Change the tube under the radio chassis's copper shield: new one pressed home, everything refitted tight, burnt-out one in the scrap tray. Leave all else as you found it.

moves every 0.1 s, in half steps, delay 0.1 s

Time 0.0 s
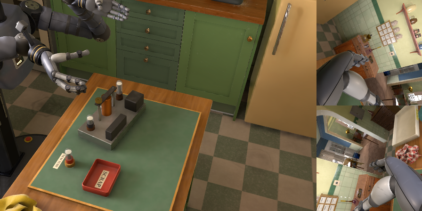C541 R458655468600493501503529404096t515488623i521606624m504606625r487607622l472604602e342654455 L470661574552490415417473452096t515512623i521394624m504394625r487393622l472396602e447726640

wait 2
Ri501500500r500489501l500498501
Ri502500500m501500500r500458494l502476507
Rm502500500r502437467l506446496
Rm502500500r503449447l507439468
Ri501500500r502476456l504462454
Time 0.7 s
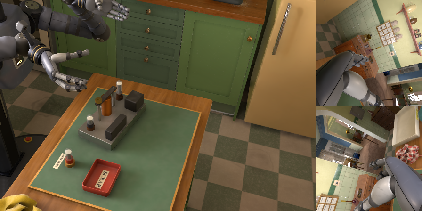C541 R458655468600493501503529404096t515488623i523605624m505606625r488563614l474578609e342654455 L470661574552490415417473452096t515512623i521394624m504394625r487393622l472396602e447726640

Rr501496479l502488463
Rl500500483
Rr500501495l501500494
hold
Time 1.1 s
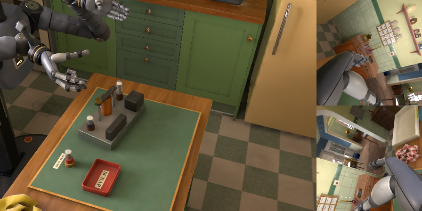C541 R458655468600493501503529404096t515488623i524605624m506606625r490539571l478539563e342654455 L470661574552490415417473452096t515512623i521394624m504394625r487393622l472396602e447726640

Li501500500r500511501l500502501
Rr500500499 Li502500500m501500500r500542494l502524507
Lm502500500r502564467l506554496
Lr503552448l507561468
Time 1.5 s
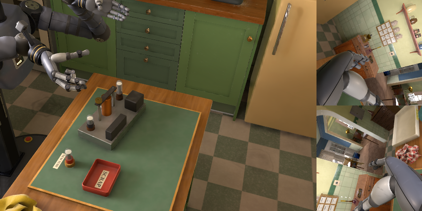C541 R458655468600493501503529404096t515488623i524605624m506606625r490540566l479539559e342654455 L470661574552490415417473452096t515512623i522395624m504394625r487409622l472402605e447726640

Li501500500l504538454
Ll502512463
Ll500500483
Rt500501500i500499500m500499500 Lt500499500i500501500m500501500r500499495l501500494
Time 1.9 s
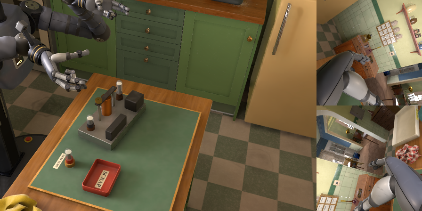C541 R458655468600493501503529404096t515488623i524605624m506606625r490540566l479539559e342654455 L470661574552490415417473452096t515512623i524395624m506394625r490461571l478461565e447726640

R496502491502502500500t500509501i500488501m500491500 L498506498507502497500t500491501i500512501m500509500
R490506478504504501500t500512501i500485501m500488500 L497518495516506493500t500489501i500515501m500512500
R478512457505508503500t500514501i500487500m500488500 L495528493525508489500t500485501i500513500m500512500
R467520434509514506500t500511500i500489500m500488500 L495534493530510486500t500487500i500511500m500512500
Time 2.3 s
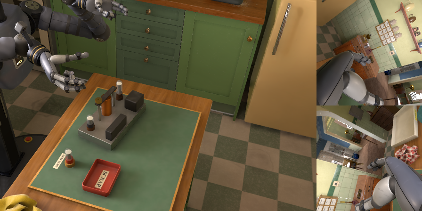C541 R458655467600494500502530405091t515493624i524598625m506601625r490540566l479539559e341655454 L470662574551492414416476452091t515507624i524402625m506399625r490460567l479461560e447726642

R460528418513518507500t500511500i500488500m500488500 L494536491533510487500t500487500i500512500m500512500
R459536412517518508500t500513500i500488500m500488500 L494538491533510487500t500486500i500513500m500512500
R461548414518516510500t500511500i500495500m500489500 L496538489534512485500t500487500i500511500m500512500e489502545
R461560420520514512500t500504500i500496500m500495500 L496538491534512485500i500505500m500510500
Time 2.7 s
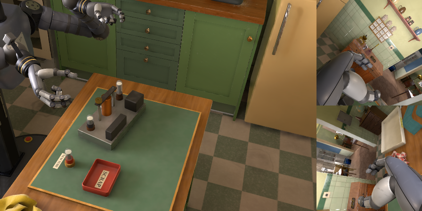C541 R451661452599498490491537408061t515508624i524582625m506586625r490540566l479539559e334666449 L469670572545507411411495455059t515491624i524418625m506415625r490460567l479461559e445729649

R469572432524510513500t500503500m500496500 L494536491533512487500t500498500i500503500m500505500
R477584444527506516500t500504500i500497500 L494536491533512487500t500502500i500501500m501500500
R490596461527498518500t501518497i499491499m500491498r500500497l500501498e504594478 L494538489534510485500t501491498i500506499m500505498r500500498l500499499
R503602484527492520500t500505499i500497499m500497499r500500499l500501500e500550492 L494538489534510485500t500498500i500501500m500502500r500500499l500499500
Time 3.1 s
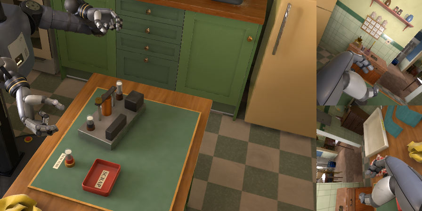C541 R443678434598512482478552418045t515517624i524576625m506577625r490540566l479539559e331686442 L467680569538527412408517466041t515482624i524426625m506425625r490460567l479461559e443729658

R516598510526486522500t500496500i500502500m500501500r500500501l500500501e503520496 L494536491533512487500t500490498i500505499m500506499r500500499l500500499
R527592528524482521500e520534492 L495536493533512487500t499503501i500497501m500499501r500500501l500500501
R536576544520476521500r500500501e559588484 L494538491533510487500
R542558556516472520500e590620490 L495538487531510486500l500500501
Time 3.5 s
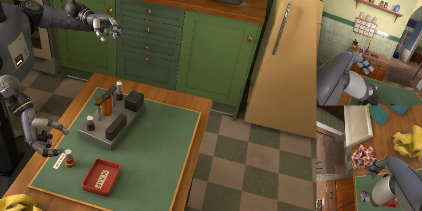C541 R446699435596529496478564426041t515519624i523575625m506575625r490540566l479539560e333696440 L466689567535545418408535480030t515475623i524430625m506429625r490460566l479461559e441727663

R547536567513470517500 L495538485534512485500i500499500
R549514578509468516500 L494538489534512485500
R545500587505466517500 L494536491533510487500
R541498590501464516500 L492538490533510487500
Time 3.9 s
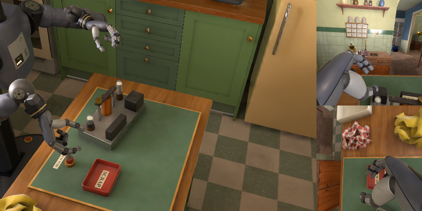C541 R455709450589541520485569429043t515517624i523576625m506576625r490540566l479539560e354717440 L465698564535561428412548498037t515479625i524427626m506427625r490460566l479461560e440725665

R537502587499464514500 L493538486533512487500
R535504585497466514500e570498519 L493538486532512484500e504484503
R531502586493466513500e562482517 L493538486532512484500
R525500587491466512500e549472512 L492538488533510487500
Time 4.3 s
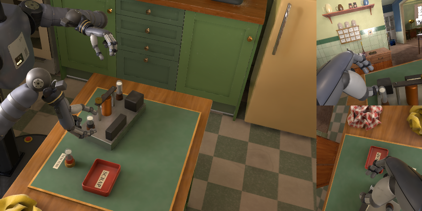C541 R463709470575551542496567426043t515517624i523576625m506576625r490540566l479539560e373720444 L463707562537573442418555518037t515479625i524427626m506427625r490460566l479461560e441723665

R519500584489466512500e546468514 L492538488533510487500
R516502579487466512500e546468516 L491540486533512487500
R513502574485468511500e540462514 L491536486531512486500
R510500569483468511500e543464519 L492532488527508489500
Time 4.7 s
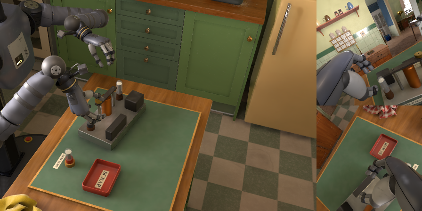C541 R467710489558561554509561421043t515517624i523576625m506576625r490540566l479539560e383713448 L462716560541581459427556538037t515479625i524427626m506427625r490460566l479461560e443720663

R505500566481470512500e539462518 L495520493518506492500
R502502562479470512500e535454518 L498508498
R501500555477472512500e527444518
R498500551477474512500e527446520
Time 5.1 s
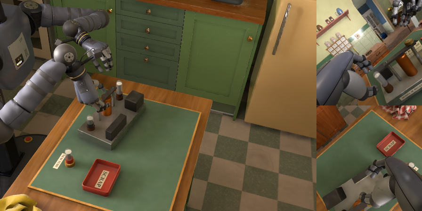C541 R468711503539573556523551417043t515517624i523576625m506576625r490540566l479539560e392704452 L461721559544584468432555549037t515479625i524427626m506427625r490460566l479461560e444718661

R495500542475476511500e526444524
R495500536473476511500e520442523
R492500529471478510500e516438524
R491502525469480512500e513438525
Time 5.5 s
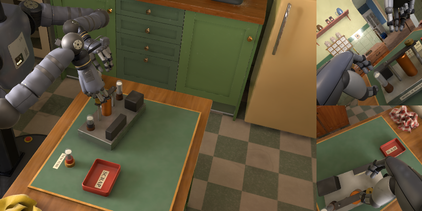C541 R466711512522586546535537414043t515517624i523576625m506576625r490540566l479539560e397692456 L461721559544584468432555549037t515479625i524427626m506427625r490460566l479461560e444718661

R490502516469482512500e510436529
R490502510467484512500e506438528
R489502504467486510500e502438529
R486502497465488511500e500438531
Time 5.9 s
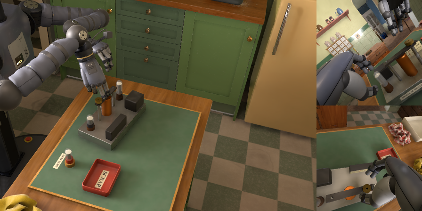C541 R464712515509596527545520413043t515517624i523576625m506576625r490540566l479539560e399678462 L461720559544584468432555549037t515479625i524427626m506427625r490460566l479461560e444718661

R487502493467492510500e499444533
R489502492472494508500e498452528
R493502494480496506500e498470520
Re500486510
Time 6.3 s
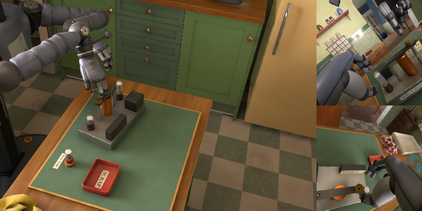C541 R461713513501600504550503413043t515517624i523576625m506576625r490540566l479539560e399666469 L461720559544584468432555549037t515479625i524427626m506427625r490460566l479461560e444718661

hold
hold
R500502500t500501500
R499514506t500505500i500496500m500495500e499494504
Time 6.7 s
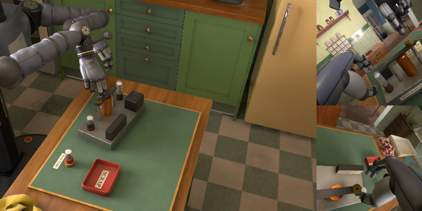C541 R461713513500600500551500414043t515517624i523576625m506576625r490540566l479539560e399664470 L461720559544584468432555549037t515479625i524427626m506427625r490460566l479461560e444718661

R498526512e500488510
R498536510t500504500i500495500e505496507
R499544506t500504500i500496500m500496500e510510502
R500542502i500496500m500496500e509514498
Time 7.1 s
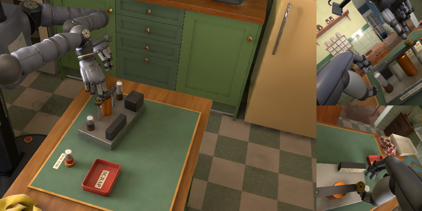C541 R460718514500600500551500414035t515522624i523572625m506571625r490540566l479539560e400663471 L461720559544584468432555549037t515479625i524427626m506427625r490460566l479461560e444718661

R498536500t500503500i500496500m500496500
R498518500t500503500i500496500m500496500
R500506500t500504500i500496500m500496500
Ri500496500m500496500
